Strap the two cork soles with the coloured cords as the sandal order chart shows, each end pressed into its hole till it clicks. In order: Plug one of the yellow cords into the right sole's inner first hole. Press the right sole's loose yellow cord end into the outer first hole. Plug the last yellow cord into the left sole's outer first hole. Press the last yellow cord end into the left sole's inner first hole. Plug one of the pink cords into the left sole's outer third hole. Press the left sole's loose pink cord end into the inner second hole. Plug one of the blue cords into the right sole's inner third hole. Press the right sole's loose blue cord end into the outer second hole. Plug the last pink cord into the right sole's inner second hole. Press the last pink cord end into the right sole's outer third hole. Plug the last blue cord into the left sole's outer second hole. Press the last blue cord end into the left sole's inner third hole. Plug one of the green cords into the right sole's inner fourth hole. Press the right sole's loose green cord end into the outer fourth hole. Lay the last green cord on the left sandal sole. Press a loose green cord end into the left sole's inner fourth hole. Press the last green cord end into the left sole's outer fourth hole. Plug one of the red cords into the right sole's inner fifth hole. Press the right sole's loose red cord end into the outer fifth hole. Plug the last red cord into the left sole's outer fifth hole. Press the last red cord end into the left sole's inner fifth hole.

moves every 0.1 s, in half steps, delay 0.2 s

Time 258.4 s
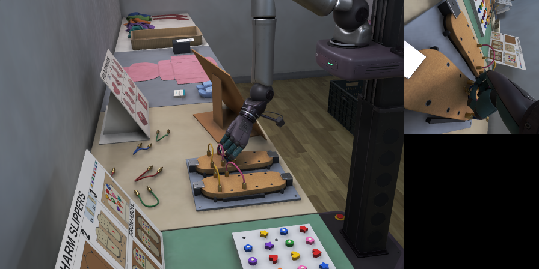C525 R511664555443582511486503401000t519547601i519559603m506543569r490540561l480539555e545532590

Rt499498505
Rt499500502m500501502
Rt500500501i499503502
Rt501502498i500499501m500500499r500500499l501500499
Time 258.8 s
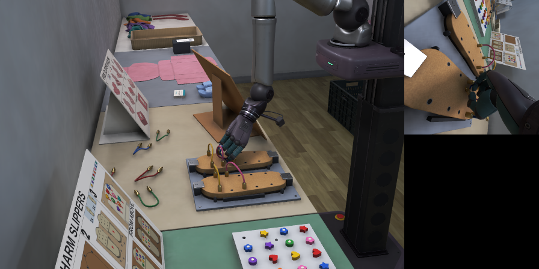C525 R512664556444582511486503401000t518545606i518563605m506543574r490540566l478539560e545532590

Rt501502498i500498501m500500498r500501498l501500498
Rm500500497
Rr500501498l500500498
hold
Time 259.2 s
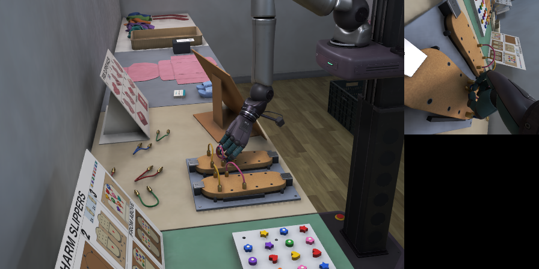C525 R511664556443582511486503401000t518546605i518563604m506543572r490541564l479539558e544532590

R498510510m500500499
R497506512
R496500516e498498508
R496492519
